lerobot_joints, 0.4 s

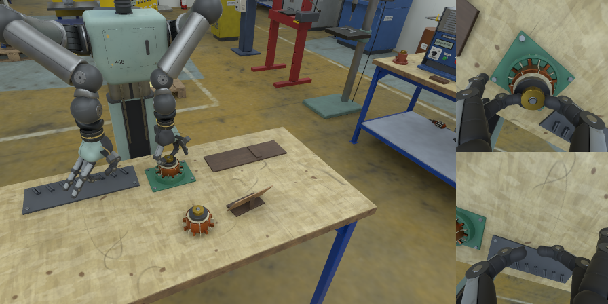R joints 117 25 -130 86 -64 26 -148, 605 -210 156, 0 0 -100, 44 -90 0, 15, tips 0 -17 129, 23 103 129, 0 15 130, -23 103 129. L joints 120 1 -137 103 -39 20 -48, 491 26 81, 0 0 -100, 56 -83 0, 30, tips 0 26 129, 23 -78 145, 0 -22 130, -23 -80 144. Torso joints 751. Base. Camera 1402 -196 771, -73 38 -57, 43 90 5
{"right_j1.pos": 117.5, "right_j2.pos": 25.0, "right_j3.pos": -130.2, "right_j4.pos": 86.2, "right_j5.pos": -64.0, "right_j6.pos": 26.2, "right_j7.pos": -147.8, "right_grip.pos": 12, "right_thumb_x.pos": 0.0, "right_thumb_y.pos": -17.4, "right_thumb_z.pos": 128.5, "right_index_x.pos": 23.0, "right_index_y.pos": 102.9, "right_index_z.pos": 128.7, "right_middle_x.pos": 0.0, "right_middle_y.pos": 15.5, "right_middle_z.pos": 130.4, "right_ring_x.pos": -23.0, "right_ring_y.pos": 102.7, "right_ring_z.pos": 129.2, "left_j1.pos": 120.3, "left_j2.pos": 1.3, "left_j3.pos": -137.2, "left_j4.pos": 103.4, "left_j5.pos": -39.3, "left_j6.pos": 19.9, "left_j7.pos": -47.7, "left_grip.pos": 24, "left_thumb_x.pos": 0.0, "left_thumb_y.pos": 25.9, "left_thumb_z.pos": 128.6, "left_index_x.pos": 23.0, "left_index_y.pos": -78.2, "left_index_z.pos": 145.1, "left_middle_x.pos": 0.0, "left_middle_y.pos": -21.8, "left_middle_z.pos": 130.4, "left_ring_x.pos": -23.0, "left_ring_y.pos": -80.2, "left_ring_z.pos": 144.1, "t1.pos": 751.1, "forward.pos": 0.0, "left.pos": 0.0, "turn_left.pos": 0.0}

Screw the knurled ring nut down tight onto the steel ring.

{"right_j1.pos": 117.5, "right_j2.pos": 25.1, "right_j3.pos": -130.2, "right_j4.pos": 86.2, "right_j5.pos": -64.0, "right_j6.pos": 26.2, "right_j7.pos": -147.8, "right_grip.pos": 12, "right_thumb_x.pos": 0.0, "right_thumb_y.pos": -17.3, "right_thumb_z.pos": 128.6, "right_index_x.pos": 23.0, "right_index_y.pos": 102.8, "right_index_z.pos": 128.8, "right_middle_x.pos": 0.0, "right_middle_y.pos": 15.6, "right_middle_z.pos": 130.3, "right_ring_x.pos": -23.0, "right_ring_y.pos": 102.7, "right_ring_z.pos": 129.4, "left_j1.pos": 122.6, "left_j2.pos": -1.3, "left_j3.pos": -140.4, "left_j4.pos": 103.8, "left_j5.pos": -34.8, "left_j6.pos": 20.9, "left_j7.pos": -98.4, "left_grip.pos": 12, "left_thumb_x.pos": 0.0, "left_thumb_y.pos": 20.6, "left_thumb_z.pos": 126.6, "left_index_x.pos": 23.0, "left_index_y.pos": -77.7, "left_index_z.pos": 145.3, "left_middle_x.pos": 0.0, "left_middle_y.pos": -13.9, "left_middle_z.pos": 127.3, "left_ring_x.pos": -23.0, "left_ring_y.pos": -78.7, "left_ring_z.pos": 145.1, "t1.pos": 750.6, "forward.pos": 0.1, "left.pos": 0.1, "turn_left.pos": 0.0}
